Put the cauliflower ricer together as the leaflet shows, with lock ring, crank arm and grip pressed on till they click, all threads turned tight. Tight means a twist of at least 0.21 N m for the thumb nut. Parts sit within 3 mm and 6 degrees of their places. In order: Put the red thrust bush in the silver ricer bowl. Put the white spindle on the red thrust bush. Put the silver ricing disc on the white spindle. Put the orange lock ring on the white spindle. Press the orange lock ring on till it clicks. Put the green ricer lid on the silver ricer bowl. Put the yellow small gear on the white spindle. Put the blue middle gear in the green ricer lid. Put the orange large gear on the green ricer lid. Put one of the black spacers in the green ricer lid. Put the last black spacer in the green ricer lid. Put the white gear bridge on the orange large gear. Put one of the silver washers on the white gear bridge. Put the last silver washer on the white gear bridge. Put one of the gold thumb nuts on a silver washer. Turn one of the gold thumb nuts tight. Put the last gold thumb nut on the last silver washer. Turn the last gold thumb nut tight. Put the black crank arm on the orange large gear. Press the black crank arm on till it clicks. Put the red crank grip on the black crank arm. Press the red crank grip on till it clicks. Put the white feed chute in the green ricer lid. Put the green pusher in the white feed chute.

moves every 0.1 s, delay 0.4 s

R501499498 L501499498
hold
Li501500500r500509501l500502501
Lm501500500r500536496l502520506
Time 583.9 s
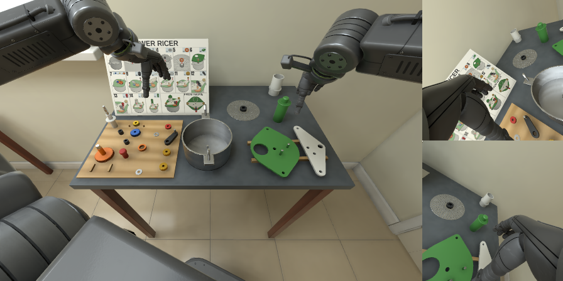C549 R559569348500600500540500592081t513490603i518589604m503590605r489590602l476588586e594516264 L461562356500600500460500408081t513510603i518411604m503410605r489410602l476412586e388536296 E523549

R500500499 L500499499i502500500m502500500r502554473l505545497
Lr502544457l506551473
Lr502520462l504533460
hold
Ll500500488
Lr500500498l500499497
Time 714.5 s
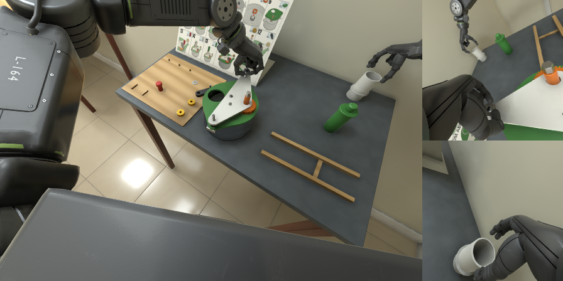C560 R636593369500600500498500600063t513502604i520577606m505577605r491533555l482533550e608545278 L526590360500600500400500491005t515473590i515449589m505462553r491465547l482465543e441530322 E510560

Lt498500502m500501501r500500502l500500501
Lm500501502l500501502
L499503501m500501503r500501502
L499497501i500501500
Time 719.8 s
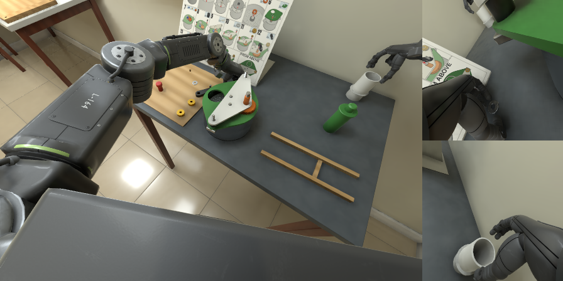C560 R636594369500600500497500600063t513502604i520577606m505577605r491533555l482533550e608546278 L521622384500600501403500474019t514483590i514439591m505464562r492466555l482467550e455558323 E510560

Lt500498501
Lt500497501
Lt500499500i500501500
Lt500497499i500503499m500500498r500500498l501500499
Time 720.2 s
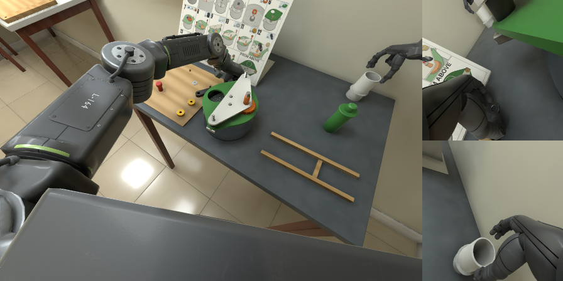C560 R636594369500600500497500600063t513502604i520577606m505577605r491533555l482533550e608546278 L521622384500600501403500474011t514478590i515446591m505464562r492466555l482467550e455558323 E510560

Lm500500497l501500498
Lt501496499i501505499r500500497
Lm500500497l500500498
L498501499
L498498498t500497499m500500498r500499498l500499498
L498495498
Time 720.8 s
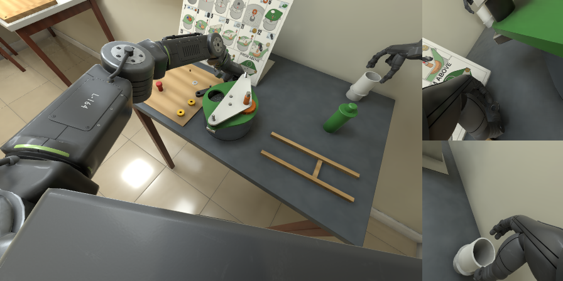C560 R636594369500600500498500600063t513502604i520577606m505577605r491533555l482533550e608546278 L521622384500600501403500474009t514477590i515446591m505463560r492466554l482467549e455558323 E510560

L498491498
L498484498
L499475498t500494498i501506498m500499498r500499498l500500499
L499463497500501500500i501507497m500500498
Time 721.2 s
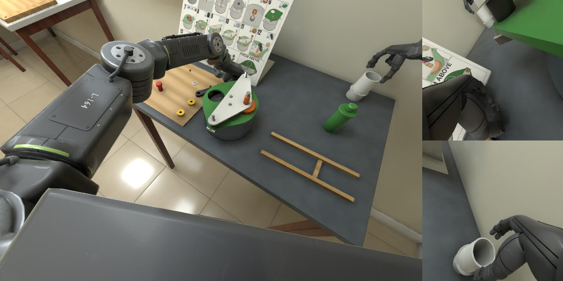C560 R636594369500600500498500600063t513502604i520577606m505577605r491533555l482533550e608546278 L521622384500600501403500474009t515477590i515447591m505463558r492466551l482466546e455558323 E510560

Re497503503 L499450496500503500500t500493497i501508497m500500498l500499498e495471502
L500440492500506500500t501492496i501508496m500500498r500499498e493465500
L501434486500509500500e493463500
L502434479499510500500e490463497
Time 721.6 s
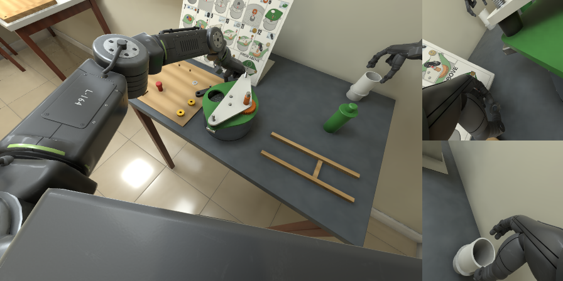C561 R636594369500600500498500600063t513502604i520577606m505577605r491533555l482533550e608545278 L521617384500600501403500474009t514477591i515447592m505463556r492465550l482466545e453555323 E510560

L503436471499512500500e488464496
L505441463499512500500t500492497m500499499r500500499l500500499e487465495
L506448456500512500500e484467494
L507464455500510500500e485475494
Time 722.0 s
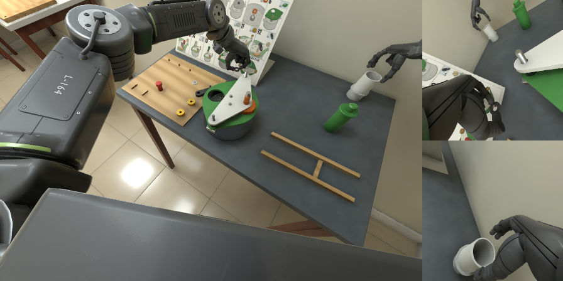C561 R636593369500600500498500600063t513502604i520577606m505577605r491533555l482533550e608546277 L521598381500600501402500481009t515477591i515447592m506463554r492464548l482465544e450544323 E510560

L506485461500508500500e488486496
L504505471499505500500e493498499
L502519483e498507502
L500521492
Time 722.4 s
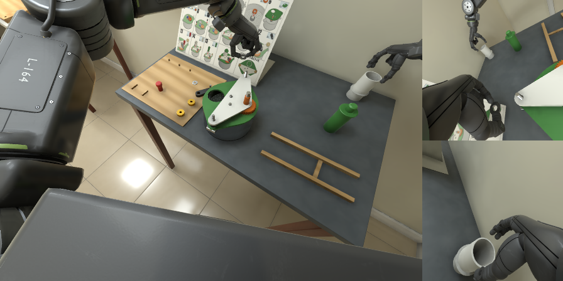C561 R636593369500600500498500600063t513502604i520577606m505577605r491533555l482533550e608546278 L523580370500600501400500493009t515477591i515447592m506462553r492464547l482465543e445532322 E510560

L499515496
hold
hold
hold
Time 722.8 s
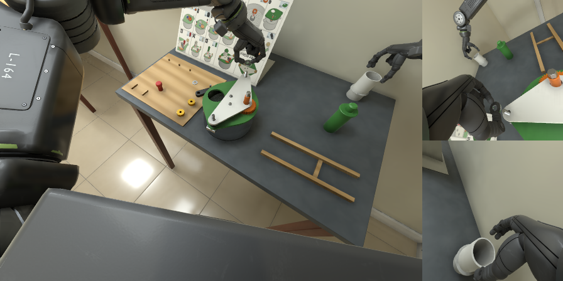C560 R636593369500600500497500600063t513502604i520577606m505577605r491533555l482533550e608546278 L525581362500600501400500499009t515477591i515448592m506462553r492464547l482465543e441528321 E510560

hold
L500503501
L501506502
L501509501
L501511500
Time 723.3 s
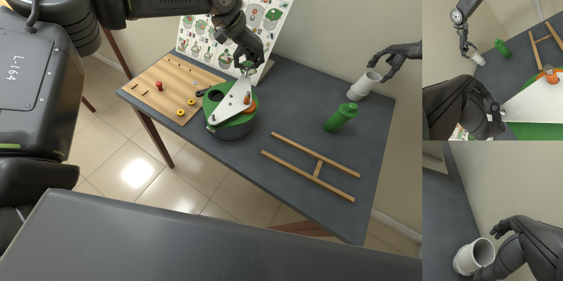C560 R636593369500600500498500600063t513502604i520577606m505577605r491533555l482533550e608546278 L525584361500600500400500499009t515477591i515448592m506462553r492464547l482465543e441530321 E510560

L500512499
L499512499
L499512499
L499512499
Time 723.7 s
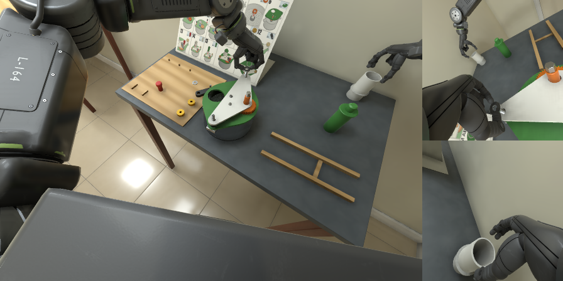C561 R636593369500600500498500600063t513502604i520577606m505577605r491533555l482533550e608546278 L525585362500600500400500499009t515477591i515448592m506462553r492464547l482465543e442531322 E510560

L499509499
hold
hold
hold
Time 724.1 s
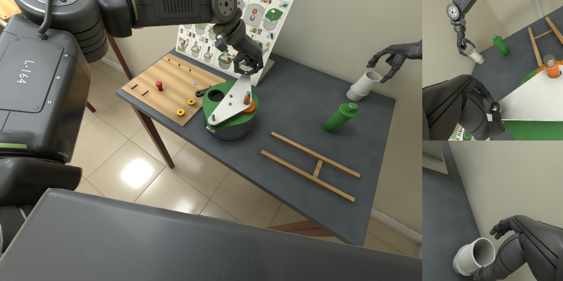C561 R636593369500600500498500600063t513502604i520577606m505577605r491533555l482533550e608546278 L526589362500600500400500499009t515477591i515448592m506462553r492464547l482465543e442533322 E510560

L499500499t500496498i501504498
L499499499t500500501i500501500
Lt500501500i500499500
L499497499t500502500i500498500
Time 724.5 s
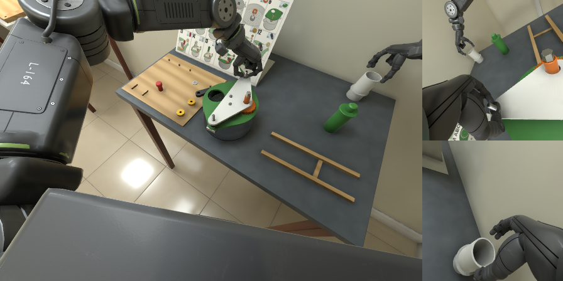C560 R636593369500600500498500600063t513502604i520577606m505577605r491533555l482533550e608546278 L526592362500600500400500499009t515477591i515448592m506462553r492464547l482465543e442535322 E510560

L498489499t500503500i500497500
L496479500t500501500i500499500e500490498
L487471505t499505500i499494500m500501504r500500501l500500501e495488497
L475470511i499493499m500502506r500502505l501502505e489489497
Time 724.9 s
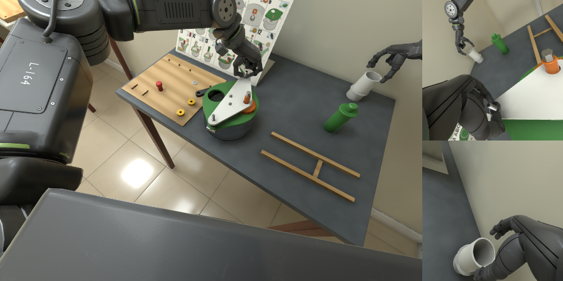C560 R636593369500600500498500600063t513502604i520577606m505577605r491533555l482533550e608546278 L526592362500600500400500499010t515477591i515447592m506462553r492464547l482465543e442535322 E510560

L461479520500501499500t499503499m500501506r500501504l500501503e482498498
L450491526m500500505r500503504l501502503
L444504530i500499500r500502503l501501502
L442514531m500500502l501501502
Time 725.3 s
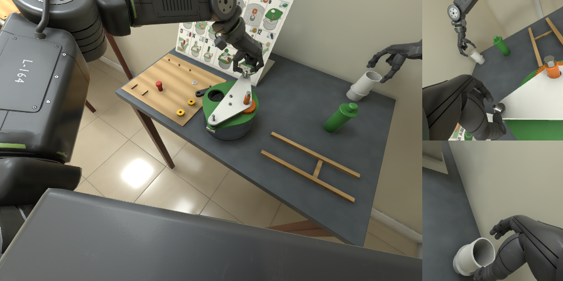C561 R636593369500600500498500600063t513502604i520577606m505577605r491533555l482533550e608546278 L525587363500600500400500499014t515480591i515444592m506462554r492464547l482465543e441532322 E510560

L443522530
L445528529m500500501r500499501l500500501e490522501
L447534527l500500501
L451539525r500499501l500500501
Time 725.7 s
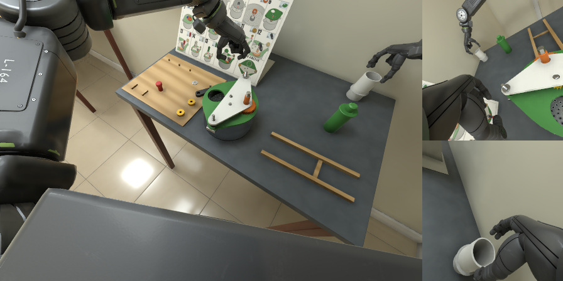C560 R636593369500600500497500600063t513502604i520577606m505577605r491533555l482533550e608546278 L511582370501600500400501500019t514483590i514438591m506463561r492467552l482467547e434532321 E510560

L458546521500501501500l500500501
L467551516r500500501
L479548510
L489540504
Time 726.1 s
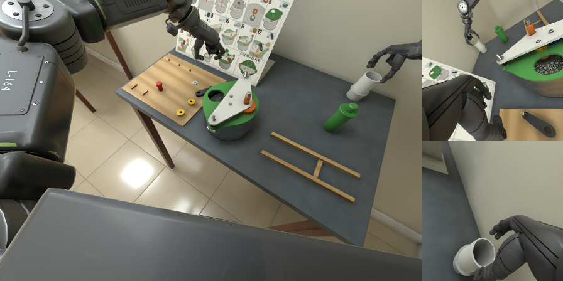C561 R636593369500600500498500600063t513502604i520577606m505577605r491533555l482533550e609546278 L494590380501600500400501500019t514483590i514438591m505463562r492467554l482468549e429539321 E510560

L496525500501500500500
hold
L499504498
hold
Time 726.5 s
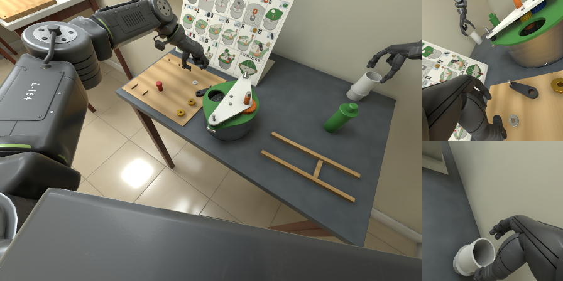C561 R636593369500600500498500600063t513502604i520577606m505577605r491533555l482533550e609546277 L483606386501600499400501501019t514483590i514438591m505463562r492467555l482468550e431550322 E510560

hold
hold
hold
hold
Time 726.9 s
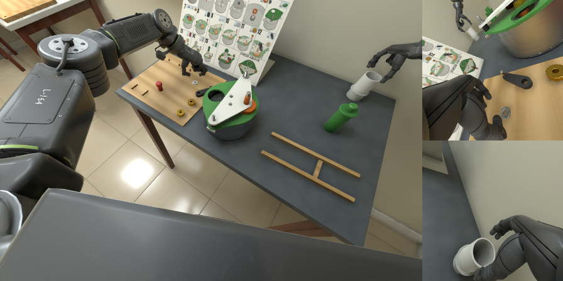C561 R636593369500600500498500600063t513502604i520577606m505577605r491533555l482533550e609546278 L482612387501600500400501501019t514483590i514438591m505463562r492467555l482468550e432554322 E510560

L500499498
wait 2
L498509497
L497519496500499501500
L496524496
L497523497
L498516497
hold
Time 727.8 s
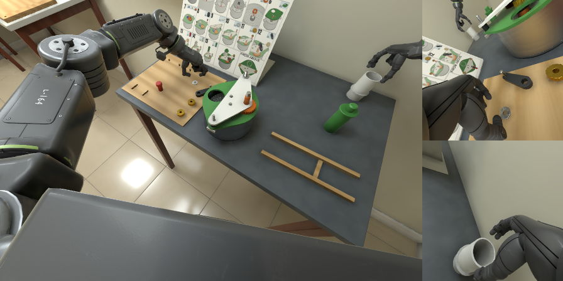C561 R636593369500600500498500600063t513502604i520577606m505577605r491533555l482533550e609546278 L482613387501600500400501501019t514483590i514438591m505463562r492467555l482468550e432554322 E510560

hold
hold
Lt500497500i500502501
Lt501493500i501507501
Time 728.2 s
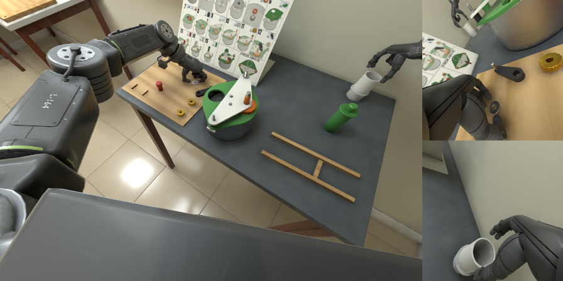C561 R636593369500600500498500600063t513502604i520577606m505577605r491533555l482533550e609546278 L481620386500600500400500500019t514483590i514438591m505463562r492467555l482468550e433558322 E510560

Lt501495501i500502501
Lt500498500i500502500m500500499r500500499
Lt500496499i500504499m500500497r500500498l500500498
Lt501495498r500500497l501500498
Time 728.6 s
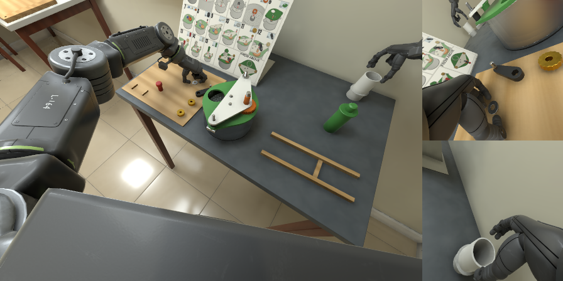C560 R636593369500600500497500600063t513502604i520577606m505577605r491533555l482533550e608546278 L481620386500600500400500500018t514482590i514439591m505463562r492467555l482468550e433558322 E510560

Li501505499m500500497
Lm500500497r500500498l501500498
Lt500496499r500500498
L499498498t500495499i500505499m500500497r500500498l500500498e504497502
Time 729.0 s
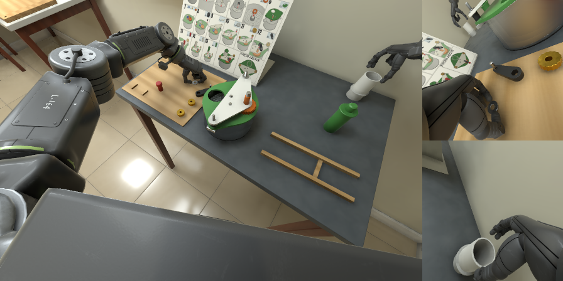C560 R636593369500600500498500600063t513502604i520577606m505577605r491533555l482533550e608546278 L481620386500600500400500500010t514476590i515444590m506463560r492467554l482468549e433558322 E510560

L499495498r499500498l500500498
L499492498
L499487498t501494498i501506498m500500498r500499498l500499498
L500479497
L500472495
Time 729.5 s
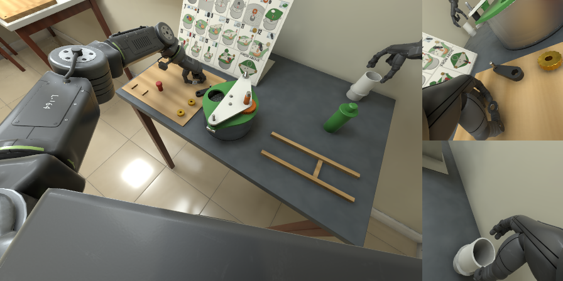C560 R636593369500600500498500600063t513502604i520577606m505577605r491533555l482533550e608546278 L481620386500600500400500500009t514475589i515445590m506463557r492467551l483468546e433558322 E510560

L503462485t501493498m500499499r500499499l500499499
Re497502503 L506454474e470468493
L509451462e464464489
L511451454e465462486
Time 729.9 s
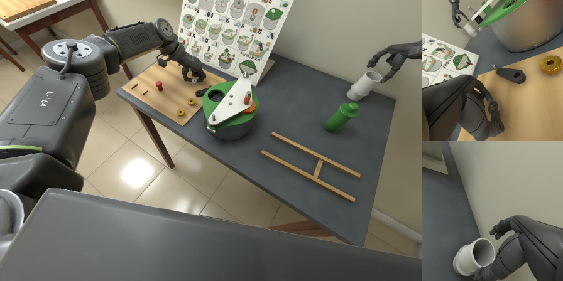C561 R636593369500600500498500600063t513502604i520577606m505577605r491533555l482533550e609546277 L481617386500600500400500500009t514475590i515445591m506463554r492466549l482467544e431555322 E510560

L513455448r499499499l500499500e468464484
L513457445
L514461442
L514463441
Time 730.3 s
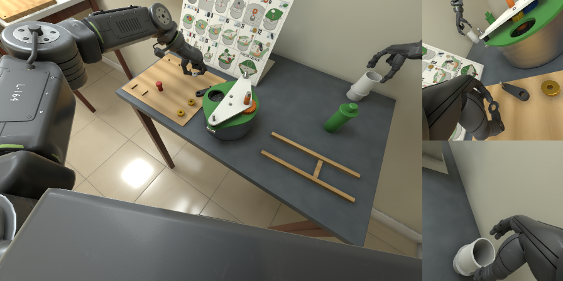C561 R636594369500600500497500600063t513502604i520577606m505577605r491533555l482533550e609546277 L483604380499600501400499500009t515475591i515445591m506462553r492465548l482466543e423546320 E510560

L515466439e482475484
L516468438e485474484
L516471437e489475485
L517474436e492476486
